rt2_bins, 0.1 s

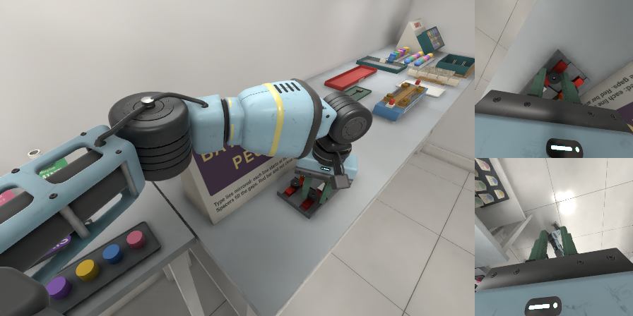R 361 -383 984, 0 2 -100, -49 -87 -1, 26. L 596 -17 841, 0 1 -100, -2 100 1, 30. Base. Head 21 40. Camera 217 30 1242, 71 27 -65, 36 -93 0

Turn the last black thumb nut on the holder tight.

0 128 128 128 128 128 128 194 128 128 128 128 128 171 185 128 128 128 128 128
